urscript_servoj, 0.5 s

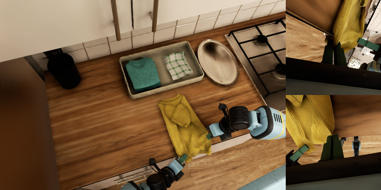R joints 120 32 -79 96 98 -87 66, 523 -86 967, -1 26 -96, -1 -96 -26, 2. L joints 125 51 -111 128 -137 18 -46, 475 50 922, 38 -78 -49, 21 -44 87, 5. Torso joints 369. Base. Camera 374 281 1944, 40 -13 -91, -29 -96 1
servoj([2.0954, 0.5509, -1.3752, 1.6802, 1.7163, -1.5269, 1.1553]) # right
rq_move(250) # right
servoj([2.1861, 0.8932, -1.9446, 2.2304, -2.3852, 0.3169, -0.8085]) # left
rq_move(244) # left
set_torso([0.369])
set_base([0.000, 0.000, 0.0000])

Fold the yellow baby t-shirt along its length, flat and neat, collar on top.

servoj([2.0612, 0.6087, -1.3416, 1.7084, 1.7347, -1.4794, 1.1204]) # right
rq_move(255) # right
rq_move(250) # left
set_base([0.000, 0.000, 0.0001])
